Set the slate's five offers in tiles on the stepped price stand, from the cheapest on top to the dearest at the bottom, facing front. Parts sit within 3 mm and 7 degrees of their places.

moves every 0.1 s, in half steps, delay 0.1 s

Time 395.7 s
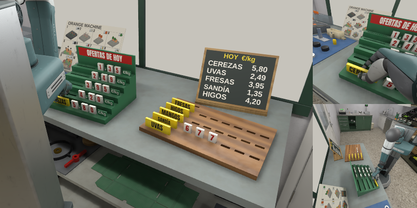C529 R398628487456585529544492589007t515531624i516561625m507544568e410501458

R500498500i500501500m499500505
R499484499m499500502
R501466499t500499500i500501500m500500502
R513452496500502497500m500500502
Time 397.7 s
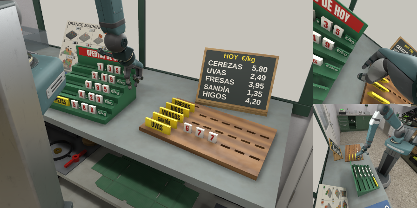C529 R484607477494600501563503578008t515530624i515564625m506543574e456469432

R622514486482500495500
R622518486483500497500
R618524488485498495500
R606532490486496497500
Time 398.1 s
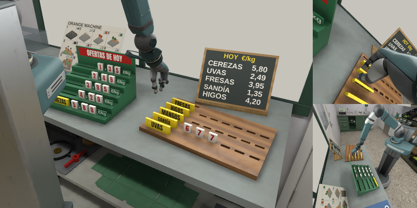C529 R513612474497599486562513577008t515530624i515564625m506543574e471478428

R589538490487496498500
R560540493
R533536497497498497500
R513522496499498499500
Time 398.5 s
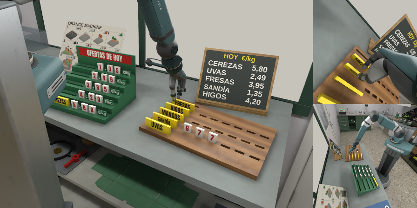C529 R526619473497598480561517577008t515530624i515564625m506543574e477487427

hold
hold
hold
R500516500
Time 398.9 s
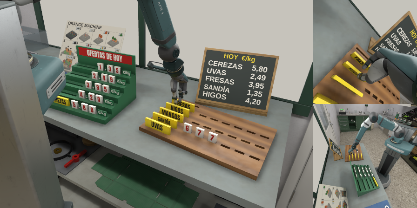C529 R527621472498598479560518578008t515530624i515564625m506543574e479489428

R501532499
R501536499
R499532499
R497522500
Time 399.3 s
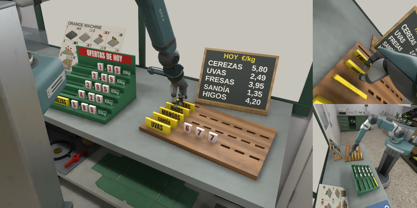C529 R528627472498598479561518578008t515530624i515564625m506543574e480494429

R500512500t500505500i500496500
R500506500
hold
Rt500504500i501496500
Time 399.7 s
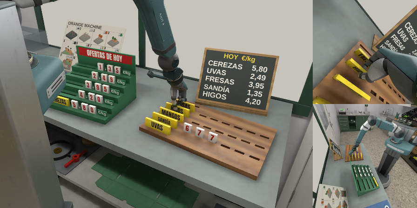C529 R528629472498598479561517578003t516534624i516561625m506543574e481496429

Rt499504500i500496500
R500500500t499504500i500496500
Rt500501500i500499500
Rt501504498i501496498m500500498
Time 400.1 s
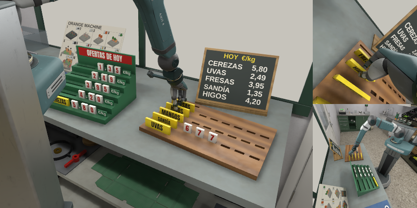C529 R528629472498598480561517578000t515536625i516558626m506543575e481496429

Rm500500497
R494492503t501506498i501494498
R488482508500498500500t500506499m500500497
R484480509500496500500m500500497
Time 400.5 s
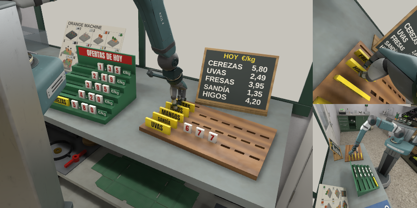C529 R527628473498598480560517578000t516537624i516558625m506543572e480496429

R487484510500496500500m500500497
R487486510
R488488508500498500500m500500497
R490486507500498500500
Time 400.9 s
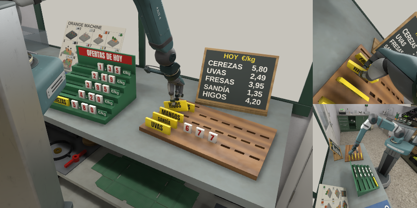C529 R524624475499598480558517579000t515537624i516558625m506544568e478492430

R491482505500498500500
R491474505
R487466507500498500500
R471452511501498501500
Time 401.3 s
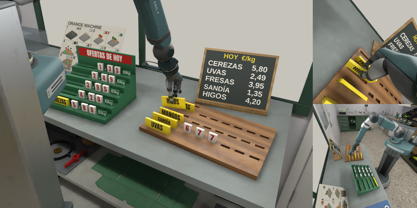C529 R522620476499598480557517580000t515537624i516558625m506544567e476489430

R450442514504498502500
R425438516507498502500
R403442517510500502500
R389452517513500505500
